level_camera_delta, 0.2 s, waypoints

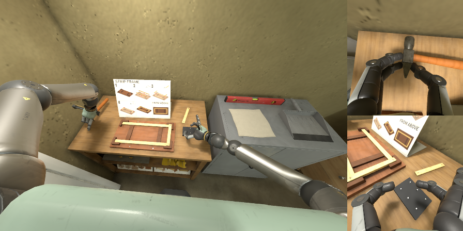R 100 675 420, -60 48 65, 66 -18 73, 42, tips 0 -30 130, 23 103 129, 0 29 131, -23 101 131. L -592 669 487, -50 87 3, 8 1 100, 13, tips 0 19 143, 23 -13 145, 0 -12 145, -23 -71 146. Base. Head 5 52. Camera 766, 0 79 62, 100 0 0

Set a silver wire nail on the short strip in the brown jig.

R531515503497515505501t500499500i500501499m500500500r500502498 L500499500500500500487t500482493i500511495m500515494r500500500 B500500500
